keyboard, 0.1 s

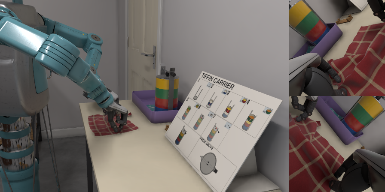R -103 435 1038, -1 100 0, 84 1 55, 0, tips 16 40 122, 16 55 124, 7 45 63. L -156 438 1239, 0 100 0, -99 0 -10, 8, tips 16 -30 123, 16 -63 124, 6 -43 71. Base. Camera 1232, 0 27 96, 100 -2 0

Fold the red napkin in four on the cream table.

L> z15 thumb 0 1 0 index 0 -1 0
